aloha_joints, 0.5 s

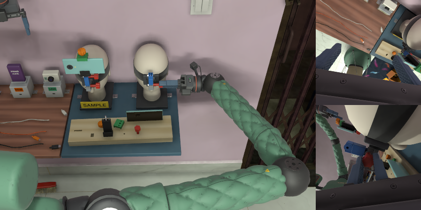R joints -48 85 42 102 -2 67 141, 626 -554 188, 26 97 0, 51 -13 -85, 21. L joints 122 20 -96 83 -61 98 -116, 771 -43 436, 0 0 -100, 0 -100 0, 110. Torso joints 520. Camera -385 -261 1184, 66 -18 -73, -27 -96 -1
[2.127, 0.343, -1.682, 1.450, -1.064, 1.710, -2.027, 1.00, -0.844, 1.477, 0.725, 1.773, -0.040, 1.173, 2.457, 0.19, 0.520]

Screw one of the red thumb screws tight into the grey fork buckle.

[2.128, 0.344, -1.681, 1.452, -1.064, 1.710, -2.026, 1.00, -0.847, 1.473, 0.731, 1.775, -0.045, 1.170, 2.649, 0.29, 0.520]
